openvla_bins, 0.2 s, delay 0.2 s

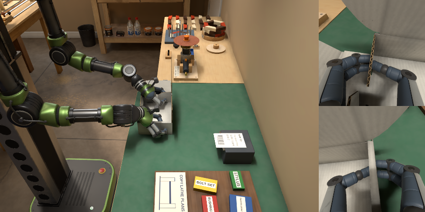R 25 106 1112, 73 53 42, -5 66 -75, 4, tips 0 -6 127, 12 14 132, -12 16 128. L 40 -28 1285, 83 40 38, 3 65 -76, 0, tips 0 5 126, 12 -9 129, -12 -9 131. Base. Camera 813, -3 -77 -64

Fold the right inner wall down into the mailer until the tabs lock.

128 128 128 128 128 128 0 128 128 128 128 128 128 128 128 128 128 128 128 128 128 128 0 128 128 128 128 128 128 128 128 128 128 128 128
